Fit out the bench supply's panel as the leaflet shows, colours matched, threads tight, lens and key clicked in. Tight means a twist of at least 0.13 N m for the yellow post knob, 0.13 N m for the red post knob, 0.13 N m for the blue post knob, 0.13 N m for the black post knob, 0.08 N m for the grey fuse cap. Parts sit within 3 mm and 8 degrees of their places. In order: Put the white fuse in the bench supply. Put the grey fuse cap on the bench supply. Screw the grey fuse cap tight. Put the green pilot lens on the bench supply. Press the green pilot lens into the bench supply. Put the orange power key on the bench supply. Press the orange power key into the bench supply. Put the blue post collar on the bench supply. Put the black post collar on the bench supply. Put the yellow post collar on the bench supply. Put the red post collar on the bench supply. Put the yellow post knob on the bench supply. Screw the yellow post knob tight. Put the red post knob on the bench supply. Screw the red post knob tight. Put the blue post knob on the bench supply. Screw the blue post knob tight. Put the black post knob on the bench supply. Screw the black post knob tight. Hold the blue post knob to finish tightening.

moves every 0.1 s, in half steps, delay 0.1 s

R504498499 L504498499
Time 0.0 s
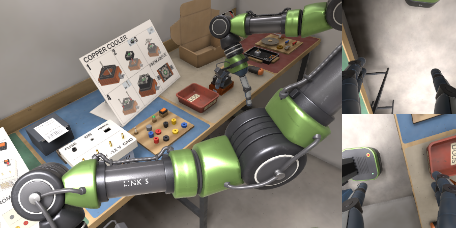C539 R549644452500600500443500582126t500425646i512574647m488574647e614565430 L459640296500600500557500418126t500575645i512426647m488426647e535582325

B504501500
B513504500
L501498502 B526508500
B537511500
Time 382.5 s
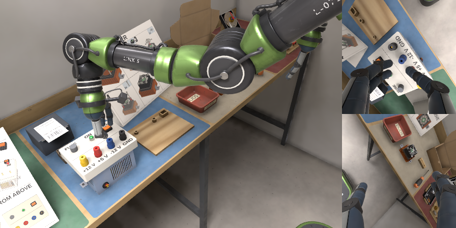C539 R593622470455581538479449583126t500425646i512574647m488574647e677593410 L447626393499597522503522403026t500522645i512479647m488478647e527565367

hold
hold
hold
L504498499
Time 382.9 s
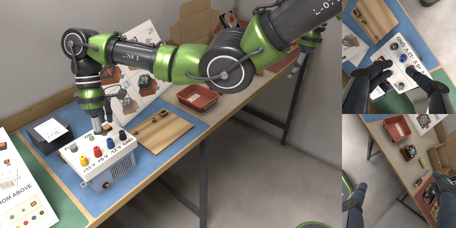C539 R593622470455581538479449583126t500425646i512574647m488574647e677593410 L447624393500597522503522403026t500522645i512479647m488478647e527565367

hold
hold
hold
hold
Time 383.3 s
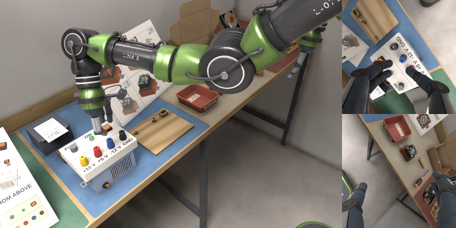C539 R593622470455581538479449583126t500425646i512574647m488574647e677593410 L447624393500597522503522403026t500522645i512479647m488478647e527565367

hold
hold
hold
hold
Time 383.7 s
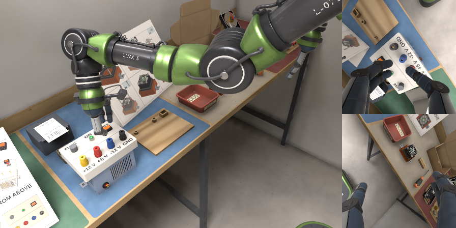C539 R593622470455581538479449583126t500425646i512574647m488574647e677593410 L447624393500597522503522403026t500522645i512479647m488478647e527565367

done
